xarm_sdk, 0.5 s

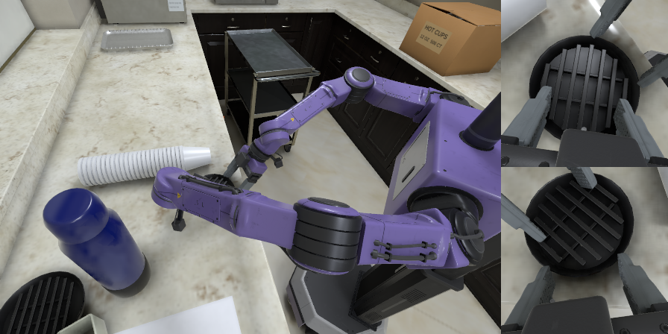R 556 215 24, 33 47 -81, 81 -58 0, 77. L 593 296 31, 3 -58 -82, -100 -5 0, 77. Camera 302 627 636, 29 -61 -74, -86 -50 7
right.set_servo_cartesian([555.7, 214.6, 23.7, -179.8, -35.5, 54.4])
right.set_gripper_position(699)
left.set_servo_cartesian([593.4, 295.9, 30.9, -179.9, -35.3, -87.4])
left.set_gripper_position(693)

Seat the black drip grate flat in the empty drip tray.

right.set_servo_cartesian([556.6, 215.6, 19.6, -180.3, -34.9, 54.7])
right.set_gripper_position(696)
left.set_servo_cartesian([577.7, 301.5, 53.5, -180.3, -35.0, -84.2])
